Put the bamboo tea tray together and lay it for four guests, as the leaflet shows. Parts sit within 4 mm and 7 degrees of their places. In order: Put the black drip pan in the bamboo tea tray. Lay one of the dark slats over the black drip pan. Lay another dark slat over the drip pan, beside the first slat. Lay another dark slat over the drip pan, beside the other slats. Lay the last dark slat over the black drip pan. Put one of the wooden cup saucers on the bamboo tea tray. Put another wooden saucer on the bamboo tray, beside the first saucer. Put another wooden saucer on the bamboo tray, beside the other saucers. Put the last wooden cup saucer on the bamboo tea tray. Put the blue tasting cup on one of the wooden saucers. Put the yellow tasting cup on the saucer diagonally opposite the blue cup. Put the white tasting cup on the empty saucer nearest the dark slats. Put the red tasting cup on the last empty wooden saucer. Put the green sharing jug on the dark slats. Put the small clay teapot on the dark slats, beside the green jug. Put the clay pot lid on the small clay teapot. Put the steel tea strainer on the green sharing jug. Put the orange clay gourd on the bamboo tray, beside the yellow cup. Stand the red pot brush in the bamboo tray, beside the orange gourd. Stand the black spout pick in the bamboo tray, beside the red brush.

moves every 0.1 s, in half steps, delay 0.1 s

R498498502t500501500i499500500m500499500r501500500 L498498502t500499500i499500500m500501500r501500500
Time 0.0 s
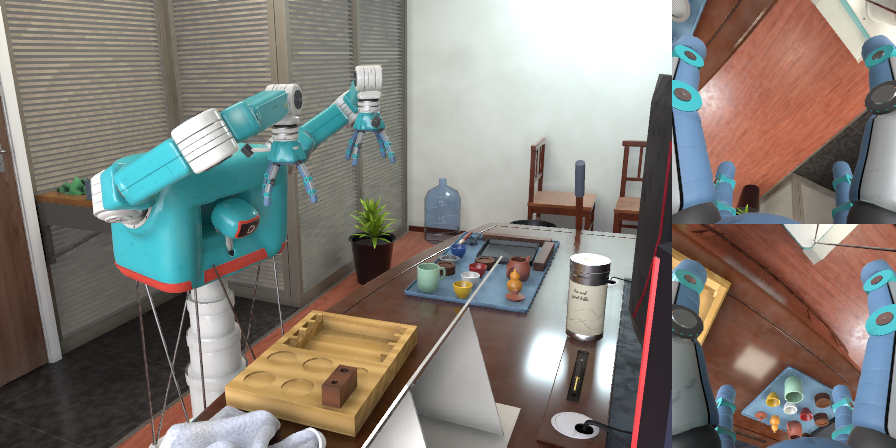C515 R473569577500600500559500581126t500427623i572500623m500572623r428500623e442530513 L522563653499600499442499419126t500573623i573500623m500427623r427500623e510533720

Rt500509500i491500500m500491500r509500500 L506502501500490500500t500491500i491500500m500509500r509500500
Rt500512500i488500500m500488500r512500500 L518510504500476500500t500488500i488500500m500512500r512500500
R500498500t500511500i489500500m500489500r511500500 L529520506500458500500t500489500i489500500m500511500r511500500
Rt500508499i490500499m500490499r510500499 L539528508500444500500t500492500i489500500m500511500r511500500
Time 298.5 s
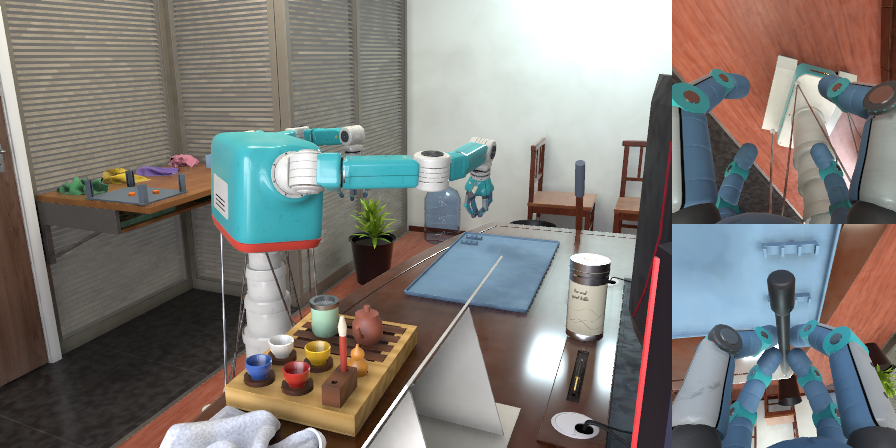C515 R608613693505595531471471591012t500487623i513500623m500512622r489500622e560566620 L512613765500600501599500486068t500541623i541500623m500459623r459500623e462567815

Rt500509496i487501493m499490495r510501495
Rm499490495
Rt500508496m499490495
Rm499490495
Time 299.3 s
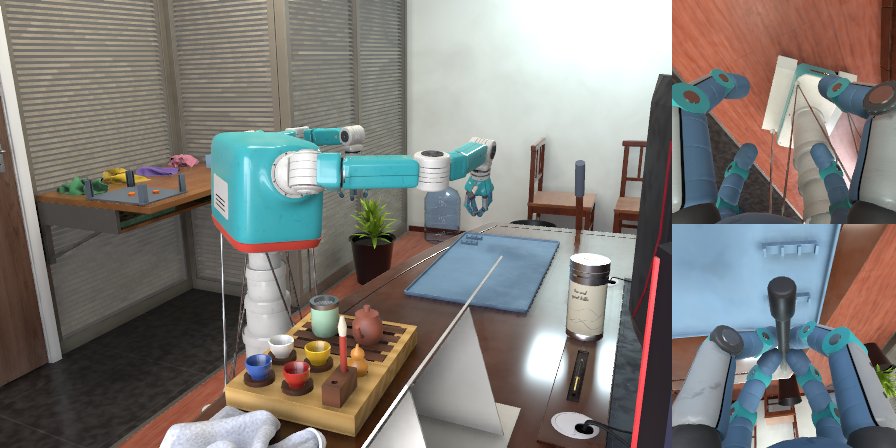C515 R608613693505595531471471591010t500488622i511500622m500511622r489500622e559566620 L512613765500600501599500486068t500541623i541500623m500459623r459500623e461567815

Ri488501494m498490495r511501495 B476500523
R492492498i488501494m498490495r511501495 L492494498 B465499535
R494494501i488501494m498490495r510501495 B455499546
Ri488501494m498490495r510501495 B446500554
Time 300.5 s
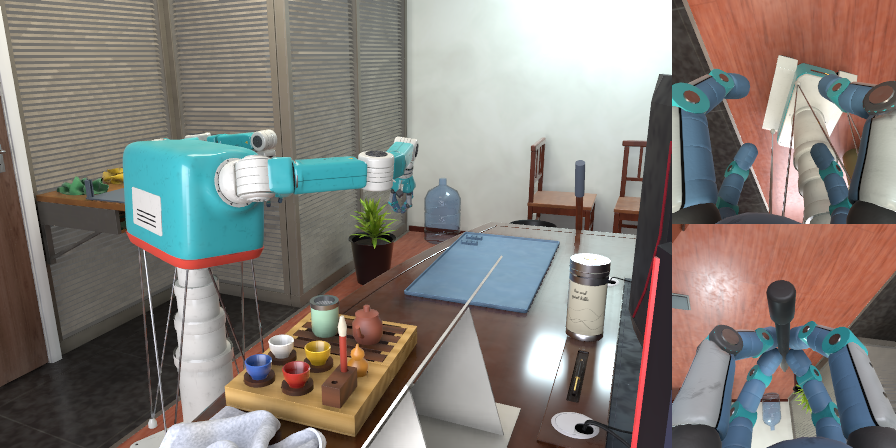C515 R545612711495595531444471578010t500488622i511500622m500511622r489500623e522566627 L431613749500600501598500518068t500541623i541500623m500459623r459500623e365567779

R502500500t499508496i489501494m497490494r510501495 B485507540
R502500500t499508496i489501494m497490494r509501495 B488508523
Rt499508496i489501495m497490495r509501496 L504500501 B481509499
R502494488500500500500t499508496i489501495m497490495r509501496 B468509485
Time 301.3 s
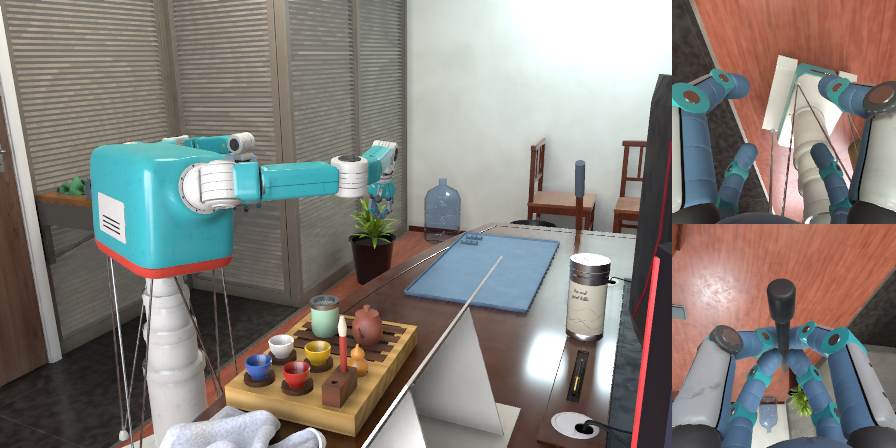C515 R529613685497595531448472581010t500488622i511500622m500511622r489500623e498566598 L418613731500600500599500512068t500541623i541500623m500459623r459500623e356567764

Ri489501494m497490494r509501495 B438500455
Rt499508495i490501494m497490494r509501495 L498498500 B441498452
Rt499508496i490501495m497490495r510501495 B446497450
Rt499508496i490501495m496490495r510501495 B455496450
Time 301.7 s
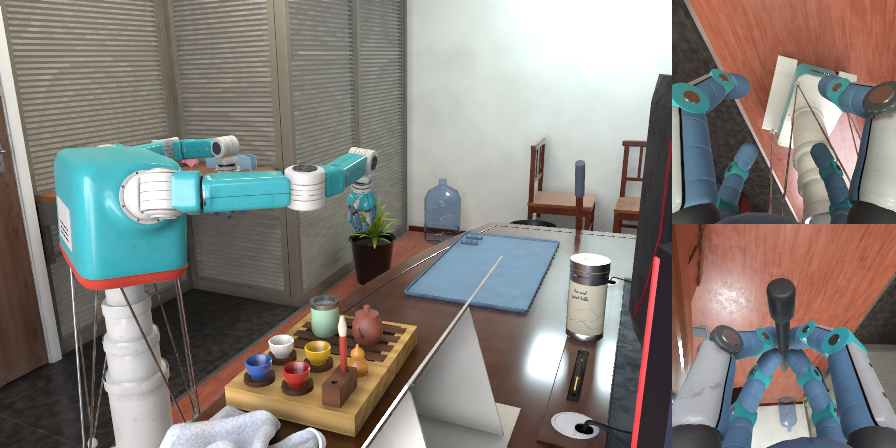C515 R513612652500595532458471586010t500488622i511500622m500511622r489500622e472566571 L407613711500600501600500501068t500541623i541500623m500459623r459500623e350567751

Rt499508496i490501495m496490495r510501495 B467495456
Ri490501494m496490494r510501494 B479494464
Rt499508495i490501494m496490494r510501494
Rt499508495i490501494m496490494r510501495
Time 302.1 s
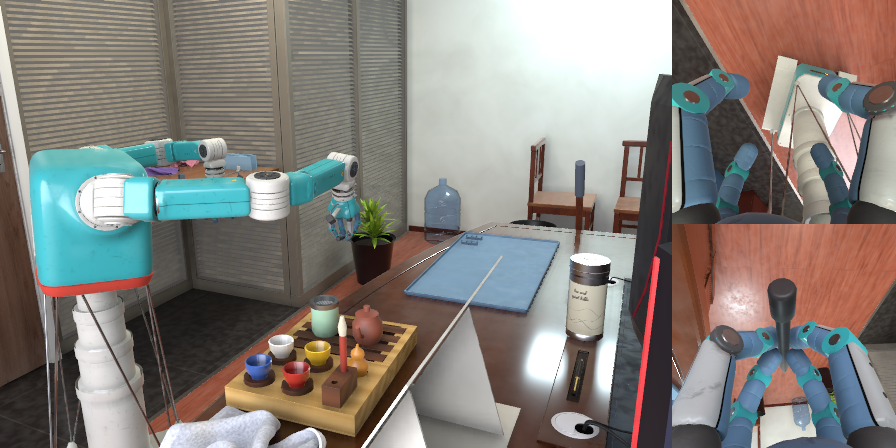C515 R504613635503595531465472589010t500488622i511500622m500511622r489500622e460566557 L404613701500600501600500493068t500541623i541500623m500459623r459500623e351567747

R502500502t499508496i490501495m496490495r509501496 L500498502
Rt499508496i490501495m496489494r509501496
Rt499508496i490501495m496489494r510501495
Rt499508496i490501495m496489494r511501495
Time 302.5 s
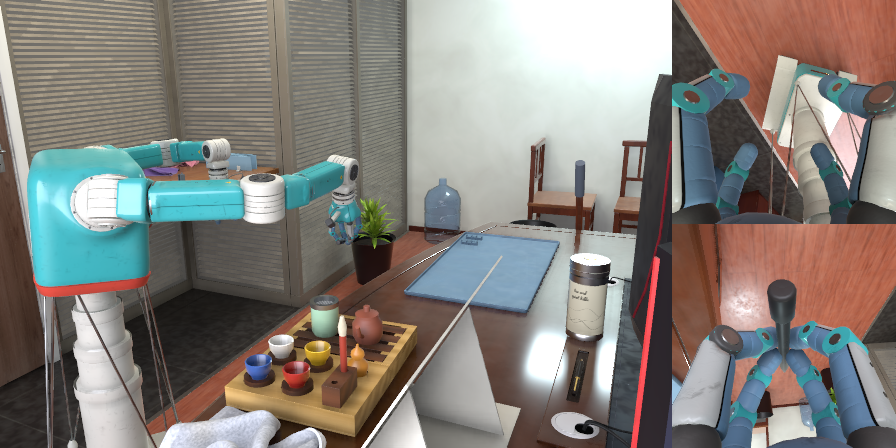C515 R504613631503595531467472590010t500488622i511500622m500511622r489500622e459566556 L405613700500600501600500491068t500541623i541500623m500459623r459500623e353567747

Rt499508496i490501495m496489494r510501495
Rt499508496i490501495m496489494r509501495
Rt499508496i490501495m496489494r509501496
Rt499508496i490501495m496489494r509501496
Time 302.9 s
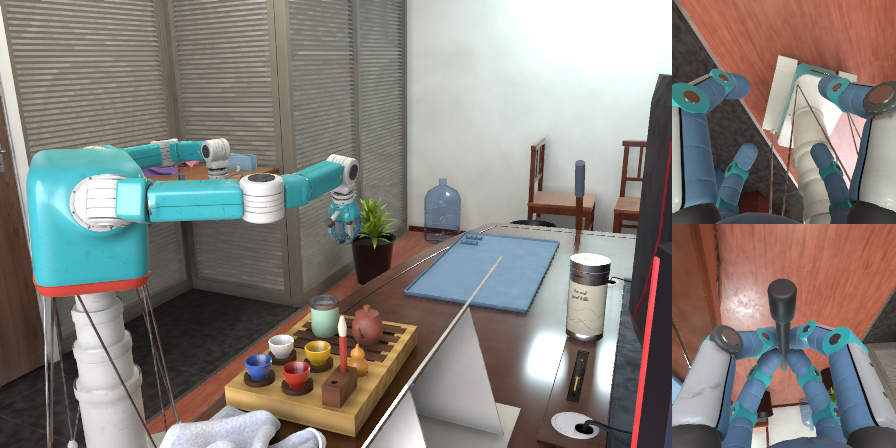C515 R505613631503595531467472590010t500488622i511500622m500511622r489500622e459566556 L406613700500600501600500491068t500541623i541500623m500459623r459500623e353567747

R499496496500502500500t499508496i490501495m496489494r509501495 B500500500
R497494485498506502500t499508496i490501495m496489494r510501495
R493492466495512503500t499508496i490501495m495489494r509502495
R489488441491524504500t499508496i490501495m495489494r509502496
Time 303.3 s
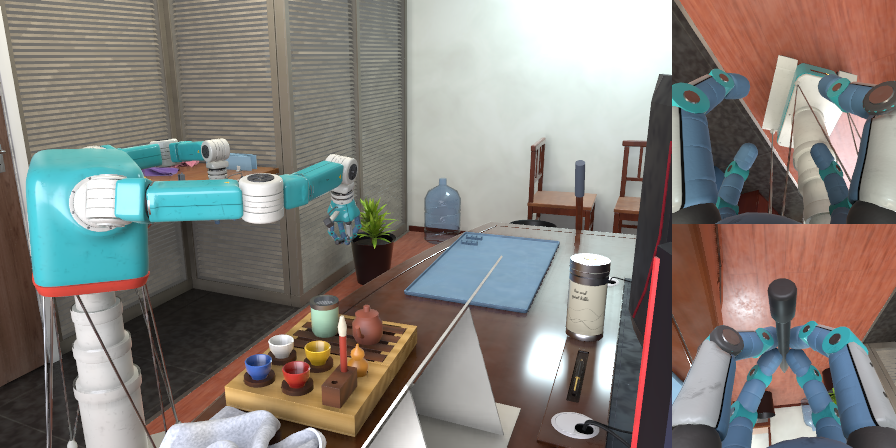C515 R504612629504595530470472591010t500488622i511500622m500511622r489500623e459566553 L405613699500600501600500491068t500541623i541500623m500459623r459500623e352567747

R486484416489534506500t499508496i490502495m495489494r509502496
R481480400488540510500t499508495i490502495m495489494r509502495
R478480396487542512500t499508496i490502495m495489494r510502495
R474480395485544511500t499508496i490502495m495489494r509502495
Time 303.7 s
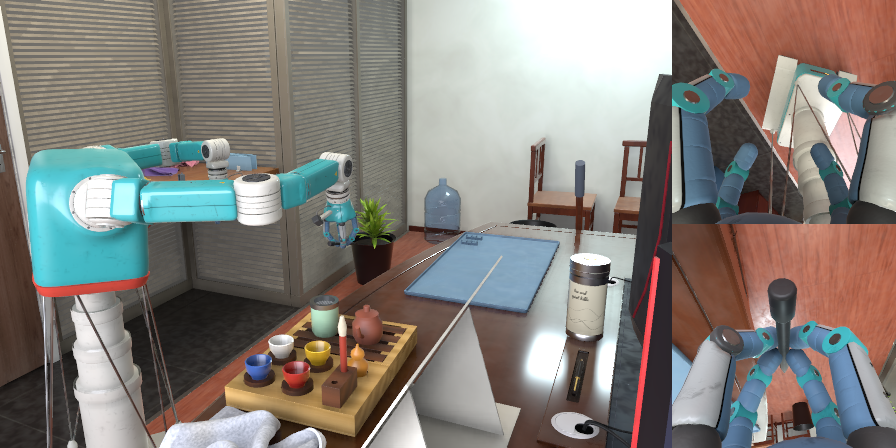C515 R501609610505598521497479598010t500488622i511500622m500511622r489500623e459562536 L406613699500600501600500491068t500541623i541500623m500459623r459500623e353567747

R470480396487544514500t499508496i490502495m495489494r509502496e479472420
R466478397489544516500t499508496i490502495m495489494r509502496
R461478398489546516500t499508495i490502495m495489494r509502495
R457478401490548518500t499508496i490502495m495489494r510502495
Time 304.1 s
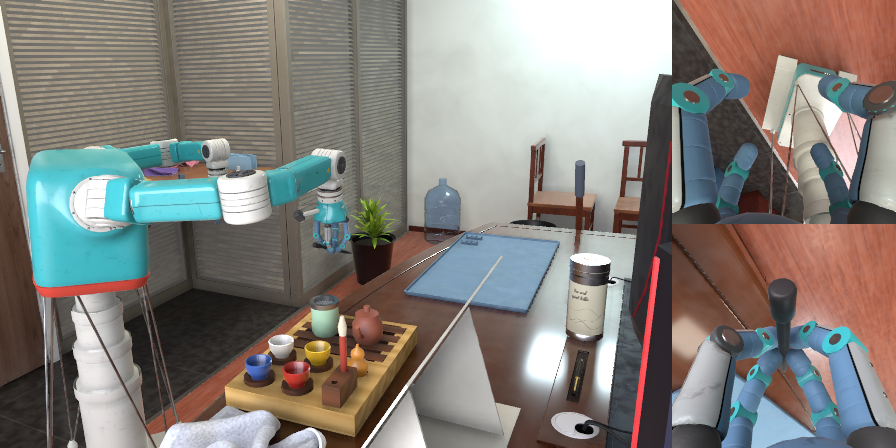C515 R494605587500599511531490594010t500488622i511500622m500511622r489500623e453557519 L406613700500600501600500491068t500541623i541500623m500459623r459500623e353567747

R452478403492550519500t499508496i490502495m495489494r509502495
R448478404494552521500t499508496i490502495m495489494r509502496
R446476405496554522500t499508496i490502495m495489494r509502496
R445474407497556524500t499508496i490502495m495489494r509502496
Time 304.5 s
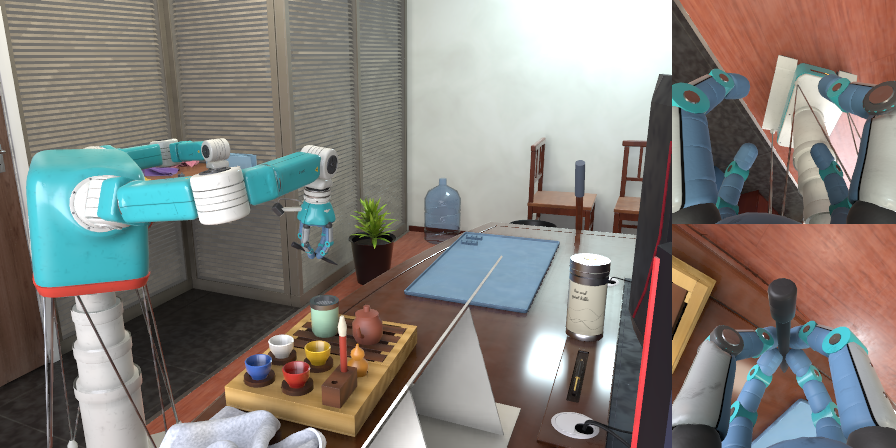C515 R484601566489599508566502575010t500488622i511500622m500511622r489500623e443552502 L406613700500600501600500491068t500541623i541500623m500459623r459500623e353567747

R444474411501558525500t499508496i490502495m495489494r510502495
R447474420503560523500t499508496i490502495m495489494r509502495
R449474427505560524500t499508496i490502495m495489494r509502495
R457474432507560524500t499508495i490502495m495489494r509502495
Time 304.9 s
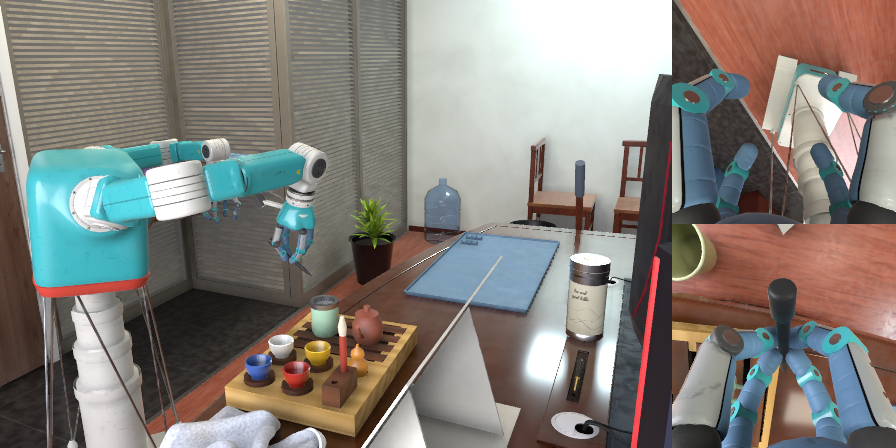C515 R471596547477596517591515540010t500488622i511500622m500511622r489500623e427545489 L406613699500600501600500491068t500541623i541500623m500459623r459500623e353567747

R466474436512560523500t499508496i490502495m495489494r509502496
R475474440514560519500t499508496i490502495m495489494r509502496
R483474443515560517500t499508496i490502495m495489494r509502495
R491474443517560516500t499508496i490502495m495489494r510502495
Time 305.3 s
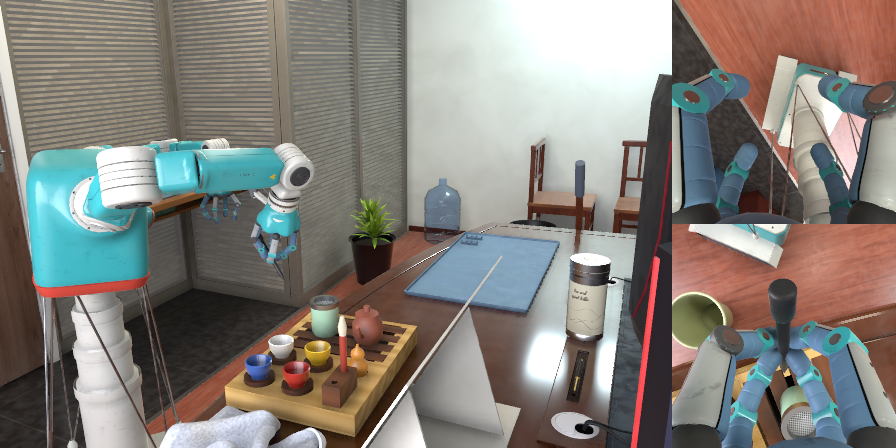C515 R465591534474589538596528498010t500488622i511500622m500511622r489500623e411538482 L406613699500600501600500491068t500541623i541500623m500459623r459500623e353567747

R502476441520560514500t499508496i490502495m495489494r509502495
R512476439520560510500t499508496i490502495m495489494r509502496e451486488
R521476437523560509500t499508496i490502495m495489494r509502496e457490491
R531474429524560505500t499508496i490502495m495489494r509502496
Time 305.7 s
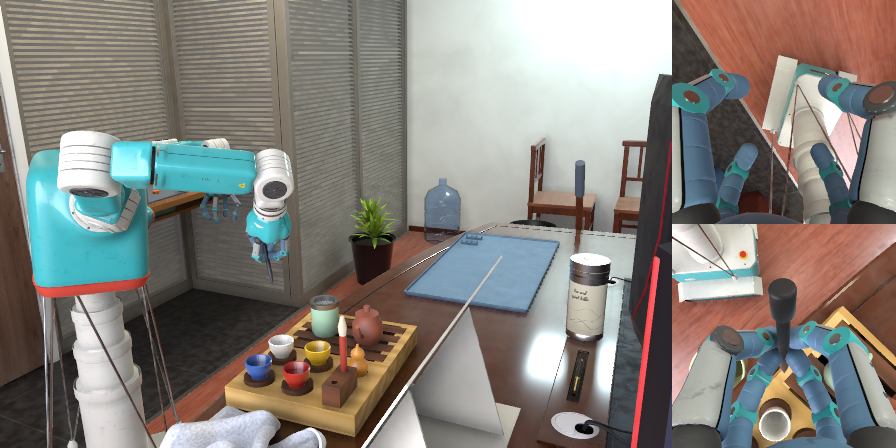C515 R466585522489579560583540462010t500488622i511500622m500511622r489500623e400533480 L406613700500600501600500491068t500541623i541500623m500459623r459500623e353567747

R536476422522558502500t499508496i490502495m495489494r509502495e473500493
R544476415522558500500t499508496i490502495m495489494r509502495e478514487
R547476409523558498500t499508496i490502495m495489494r509502495e483528484
R548478406521554496500t499508496i490502495m495489494r509502496e487538483
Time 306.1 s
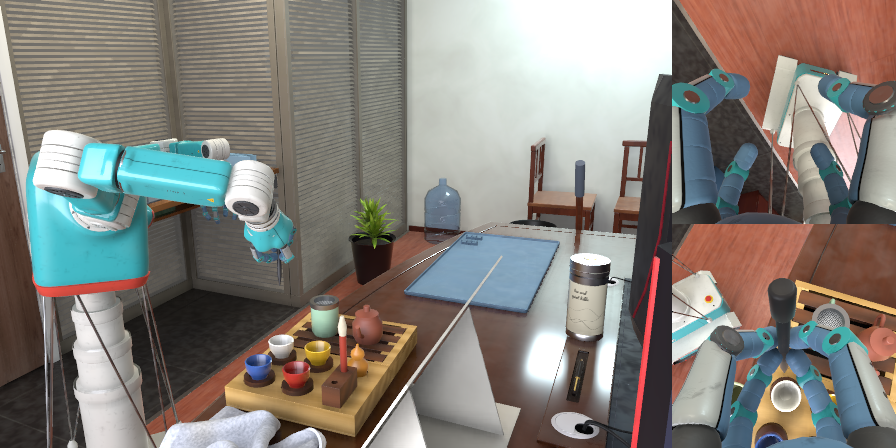C515 R476580504518567572559551438010t500488622i511500622m500511622r489500623e395536477 L406613699500600501600500491068t500541623i541500623m500459623r459500623e353567747

R546480405518550493500t499508496i490502495m495489494r509502496e493540484
R544484403516548491500t499508495i490502495m495489493r509502495e498538487
R541488400514546491500t499508496i490502495m495489494r510502495e504538491
R537492399512542490500t499508496i490502495m495489494r509502495e509536494
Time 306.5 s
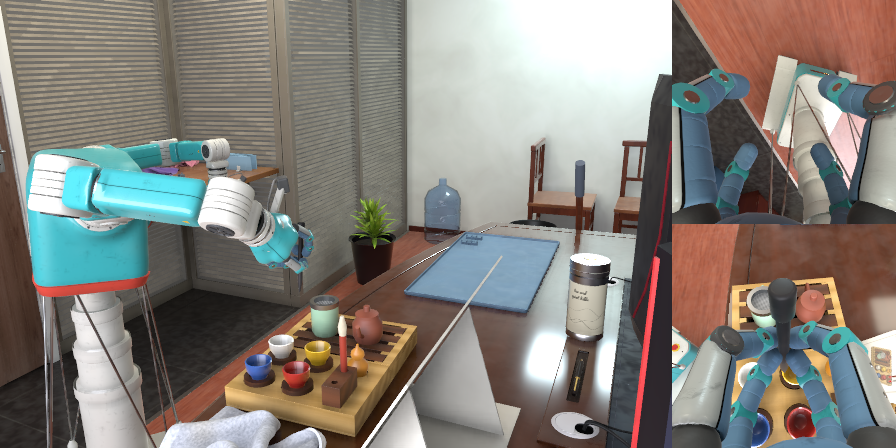C515 R486576483548555568536559427009t500489622i511500622m500511622r489500623e394545475 L406613699500600501600500491068t500541623i541500623m500459623r459500623e353567747

R534500401512540490500t499507496i490502495m495490494r508502496e517536495
R531516408510536490500t499508496i490502495m495489494r508502496e523538497
R525534426508530491500t499508496i490503495m495489494r509502495e521542498
R515558456503518495500t499508496i490503495m495488494r509502495e515552497
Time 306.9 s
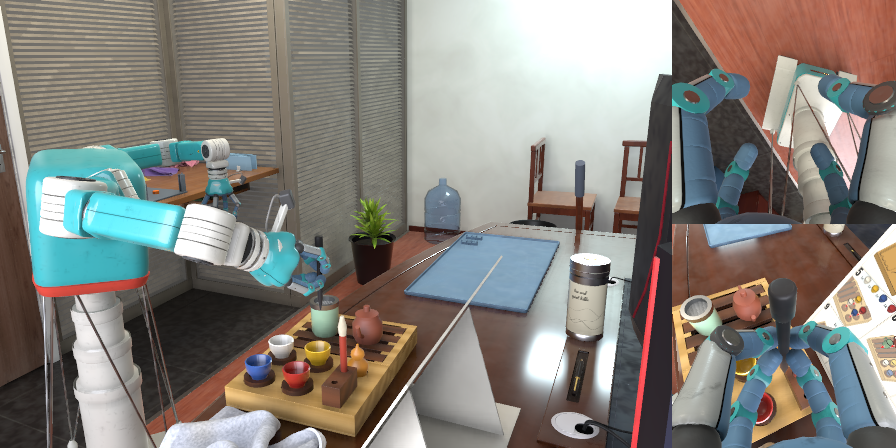C515 R494579462569546556519563425010t500488622i511500622m500511622r489500623e398553474 L406613699500600501600500491068t500541623i541500623m500459623r459500623e353567747

R503578484t499508496i490503495m495489494r509502495e506562499 Le500502500
R501582496t499508496i490503495m495489494r509502496e504564503 Le500502500
R500572500t499507496i490503495m495489494r509502496e507564506
R500548502t499507496i490503495m495489494r509502496e505552507
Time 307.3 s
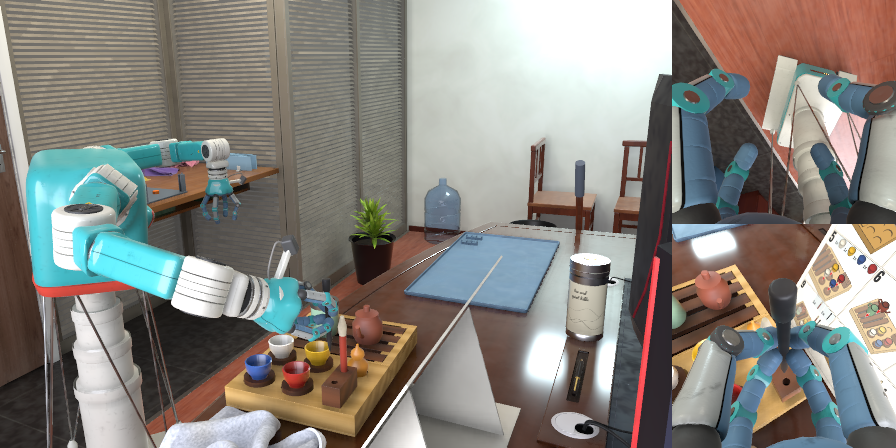C515 R495595458573544553516564425009t500488622i511500622m500511622r489500623e400567475 L406613699500600501600500491068t500541623i541500623m500459623r459500623e353567747

R500526502i490503495m495488493r509502495
R498508500i491503495m495489493r509502495
R498500500t499508496i491503495m495489494r509502496
Rt499508496i491503495m495490494r508502496
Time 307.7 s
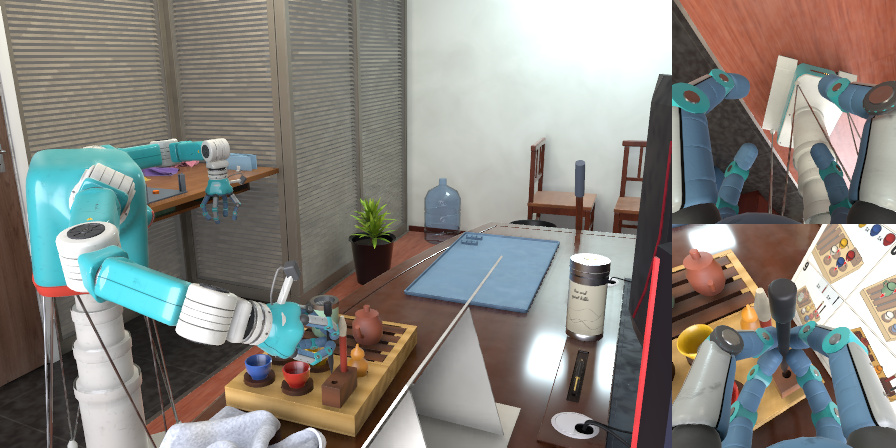C515 R495601458573544553516564425010t500488622i511500622m500511622r489500623e400570475 L406613700500600501600500491068t500541623i541500623m500459623r459500623e353567747

Rt499508496i491503495m495489494r508502496
R500498500t499508496i491503495m495489494r509502495
R502500498t499507496i491503495m495489494r509502495
R502504498t499507496i491503495m495489494r509502496
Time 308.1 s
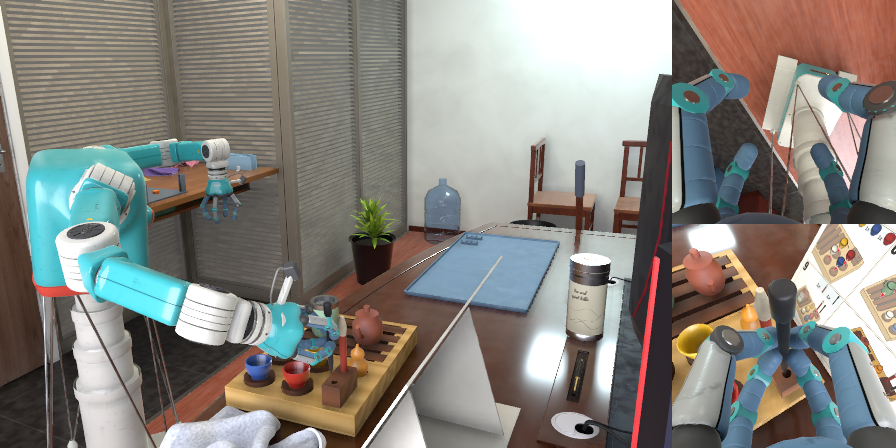C515 R495601458573544553516564425009t500488622i511500622m500511622r489500623e401571475 L406613699500600501600500491068t500541623i541500623m500459623r459500623e353567747

R502508498t499507496i491503495m495489494r508502496
R502510498502500502500t499507496i491503495m495489494r508502496
R502508500t499508496i491503496m495489494r509502496
R502508500t499508496i491503496m495489494r509502496
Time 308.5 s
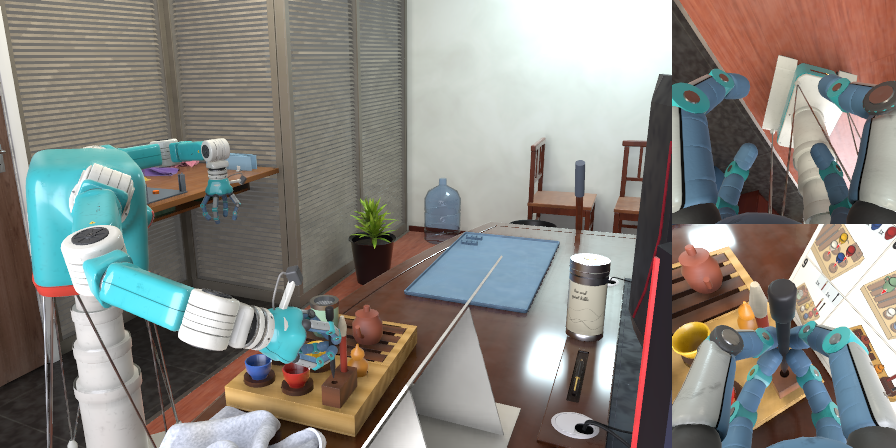C515 R496603458572544553515564425010t500488622i511500622m500511622r489500623e403573476 L406613699500600501600500491068t500541623i541500623m500459623r459500623e353567747

R500508500t499507496i491503496m495489494r509502496
R498510500t499507496i490503495m495489494r509502495
R498510500t499507496i490503495m495489494r509502495
R500508500t499507496i491503495m495489494r509502495
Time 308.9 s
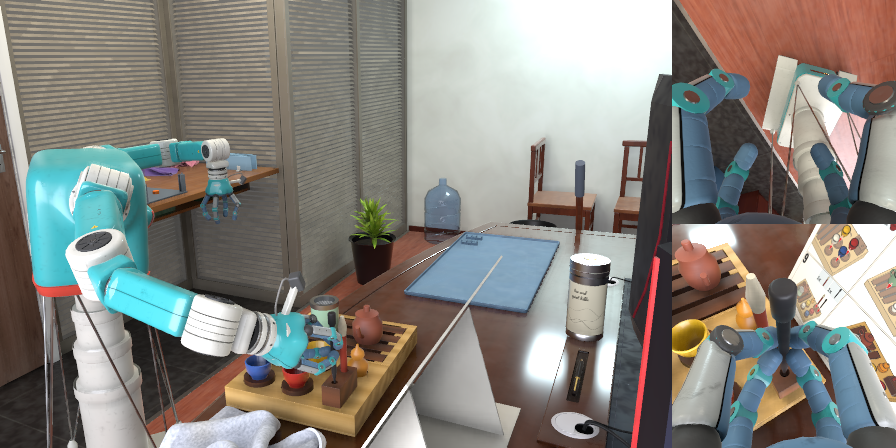C515 R496606458572545553515565425010t500488622i511500622m500511622r489500623e404576477 L406613699500600501600500491068t500541623i541500623m500459623r459500623e353567747

R500508500t499507496i491503495m495489494r508502496
R500508500500500502500t499507496i491503495m495489494r509502496
R500508500t499507496i491503495m495489493r509502495
R500508500498500502500t499507496i491503495m495488493r509502495
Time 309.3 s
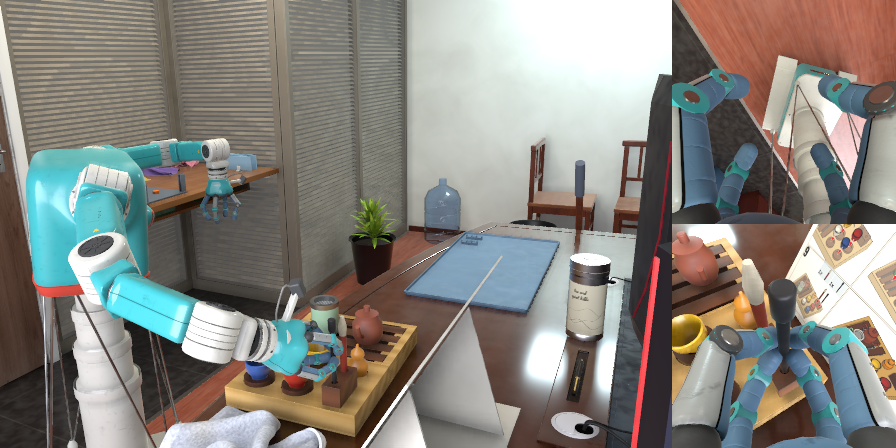C515 R497608458572545553515565425010t500488622i511500622m500511622r489500623e405577478 L406613699500600501600500491068t500541623i541500623m500459623r459500623e353567747

R502508500498500502500t499507496i491503495m495489493r509502495
R500508500500500502500t499507496i491503495m495490494r508502496
R500510500t499507496i491503495m495489494r508502496
R500510500t499507496i491503495m495489494r508502496
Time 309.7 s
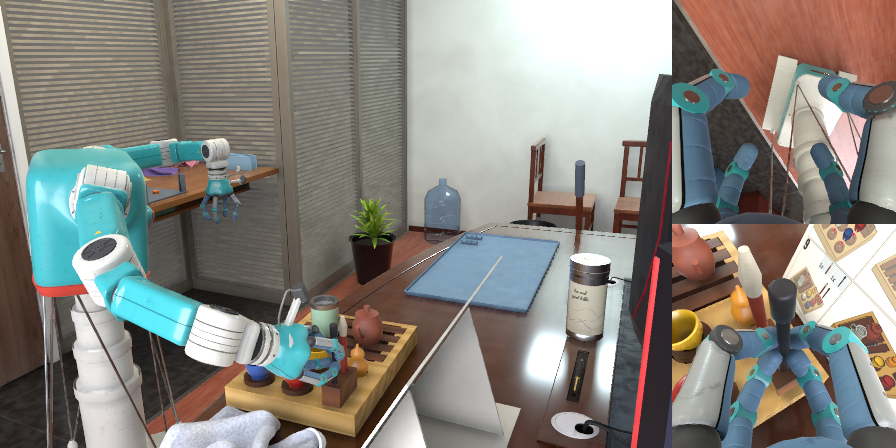C515 R497611458571547553514564425010t500488622i511500622m500511622r489500622e406579479 L406613700500600501600500491068t500541623i541500623m500459623r459500623e353567747

Rt499507497i491503496m495489494r509502496
Rt499507497i491503496m495488494r508502496
R498498500t499507497i491503496m495488494r508502496
Rt499507496i491503495m495488493r509502495
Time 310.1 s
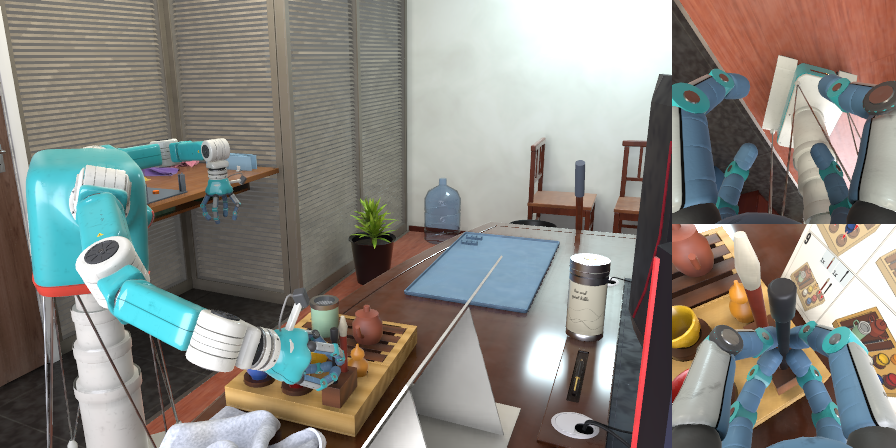C515 R497612458571547553514564425010t500488622i511500622m500511622r489500622e406579479 L406613699500600501600500491068t500541623i541500623m500459623r459500623e353567747

Rt499507496i490503495m495489494r509502496
Rt499507496i490503495m495489494r509502496
Rt499504498i494502497m497493497r505501498
Rt500501500i499500500m499499500r501500500
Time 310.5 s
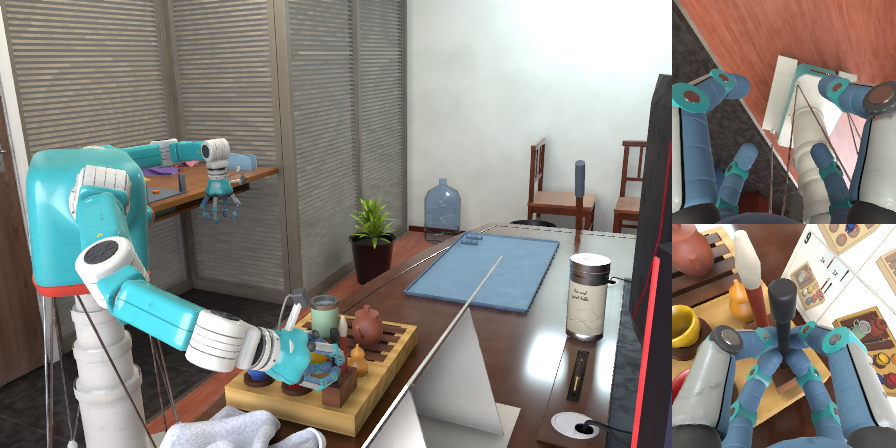C515 R497612458571547553514564425010t500488622i511500622m500511622r489500623e406579479 L406613699500600501600500491068t500541623i541500623m500459623r459500623e353567747

Rt500499500i501500500m500501500r499500500
Rt500498500i502500500m500503500r497500500
Rt500497500i503500500m500504500r496500500
Rt500494500i506500500m500507500r492500500
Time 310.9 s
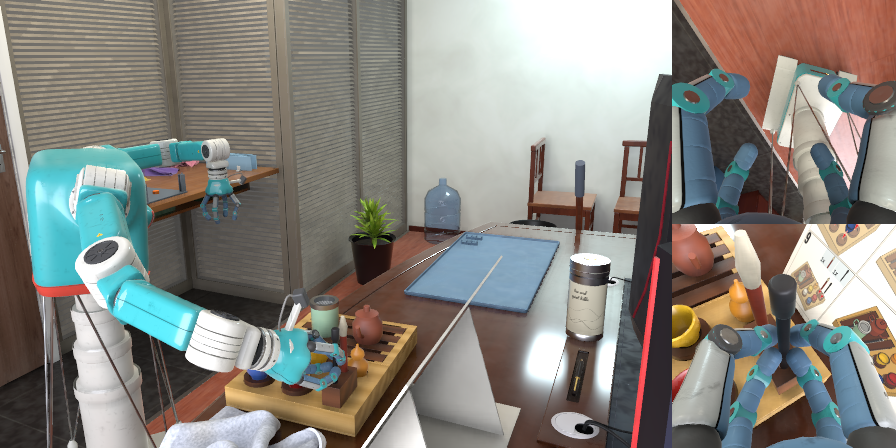C515 R497612458571547553514564425013t500486623i514500623m500513622r487500623e406579479 L406613699500600501600500491068t500541623i541500623m500459623r459500623e353567747

Rt500493500i507500500m500507501r493500500
Rt500495500r494500500
hold
Rm500502500
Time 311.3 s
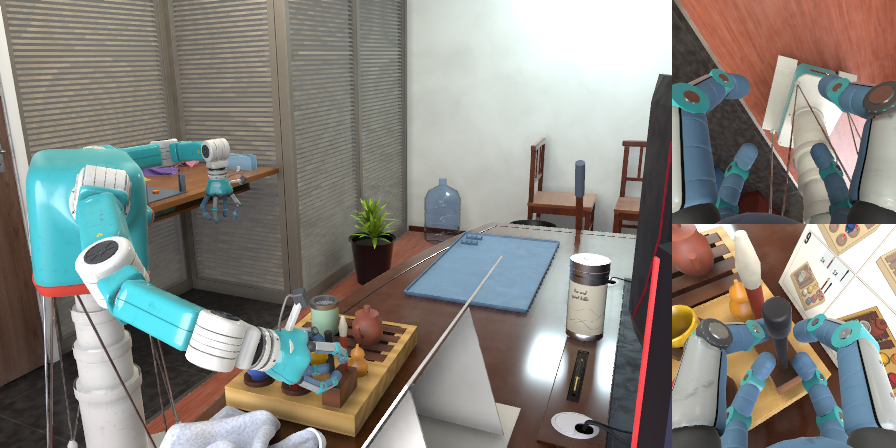C515 R497612458571547553514564425027t500479623i520500623m500519623r480500623e406579479 L406613699500600501600500491068t500541623i541500623m500459623r459500623e353567747

hold
Rm500501500
hold
hold
